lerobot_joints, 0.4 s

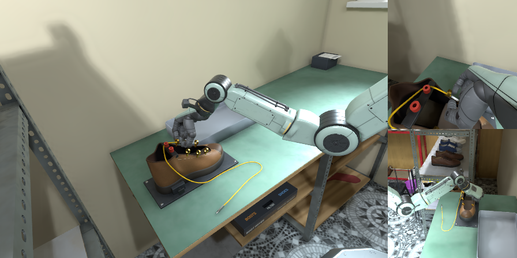R joints -5 32 82 1 -77 43, 790 106 117, 9 44 -89, 88 -46 -14, 7, tips 22 38 128, 24 74 131, 8 53 88, -13 49 79. Torso joints 638. Base. Camera 352 628 622, 48 -68 -55, -85 -50 -13
{"j1.pos": -4.7, "j2.pos": 31.8, "j3.pos": 82.1, "j4.pos": 1.4, "j5.pos": -76.7, "j6.pos": 42.9, "grip.pos": 6, "thumb_x.pos": 21.7, "thumb_y.pos": 37.7, "thumb_z.pos": 128.5, "index_x.pos": 24.2, "index_y.pos": 74.1, "index_z.pos": 130.8, "middle_x.pos": 7.9, "middle_y.pos": 52.6, "middle_z.pos": 88.3, "ring_x.pos": -13.4, "ring_y.pos": 48.7, "ring_z.pos": 79.0, "t1.pos": 638.4, "forward.pos": 0.0, "left.pos": 0.0, "turn_left.pos": 0.0}

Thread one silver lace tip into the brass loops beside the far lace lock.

{"j1.pos": -5.6, "j2.pos": 32.7, "j3.pos": 81.3, "j4.pos": 0.0, "j5.pos": -77.3, "j6.pos": 43.3, "grip.pos": 5, "thumb_x.pos": 21.8, "thumb_y.pos": 37.1, "thumb_z.pos": 128.6, "index_x.pos": 24.2, "index_y.pos": 74.1, "index_z.pos": 130.7, "middle_x.pos": 7.9, "middle_y.pos": 52.8, "middle_z.pos": 88.6, "ring_x.pos": -13.5, "ring_y.pos": 48.6, "ring_z.pos": 79.5, "t1.pos": 638.4, "forward.pos": 0.0, "left.pos": 0.0, "turn_left.pos": 0.0}
